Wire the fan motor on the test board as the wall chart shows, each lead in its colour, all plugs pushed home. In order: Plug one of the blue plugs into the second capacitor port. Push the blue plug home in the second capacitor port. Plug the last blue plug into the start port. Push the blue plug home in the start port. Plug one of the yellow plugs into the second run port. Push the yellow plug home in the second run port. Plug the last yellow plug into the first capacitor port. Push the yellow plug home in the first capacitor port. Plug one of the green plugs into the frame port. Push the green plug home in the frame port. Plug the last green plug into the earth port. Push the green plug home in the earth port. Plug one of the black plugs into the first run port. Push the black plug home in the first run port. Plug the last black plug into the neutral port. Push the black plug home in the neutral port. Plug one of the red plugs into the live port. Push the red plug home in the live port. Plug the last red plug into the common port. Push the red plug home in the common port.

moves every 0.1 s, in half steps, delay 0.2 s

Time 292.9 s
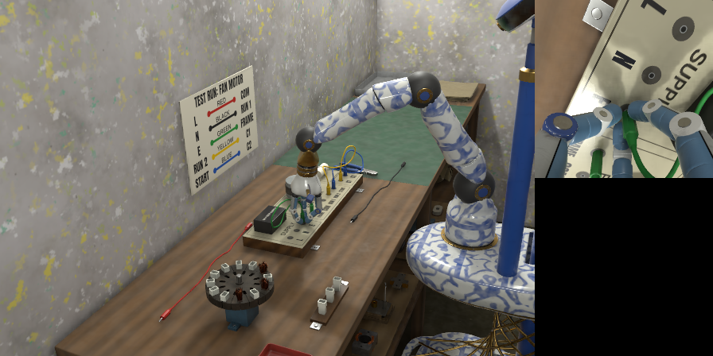C524 R517699623491599504411490544011t500488647i512506648m488506647e596604614

Ri495499498
R498512501i494499498m505500498
Rm506500498
Ri493498498
Rt500496501i496500498m504501498
R498508501t500489501i501503498m498504498
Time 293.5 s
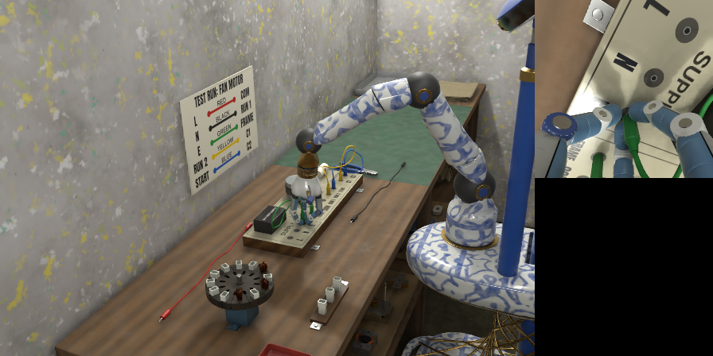C524 R518699623491599504411490544010t500489646i512507647m488507648e596604614

R498504501t500484500i505505497m494506497
R500498500t500483501i506506498m493507498
R500494500t500484501i507505499m493505499
R499488503t500490501i505502501m495502501
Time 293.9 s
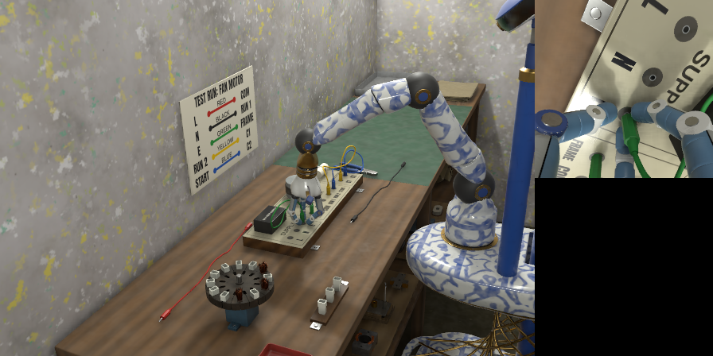C524 R517699623491600504411490544024t500478645i515511645m484511645e596604614

R495482504t500498501i502500502
R495478504t500506501i501499502m498500502
R495480504t500508500
R497486504m500499501
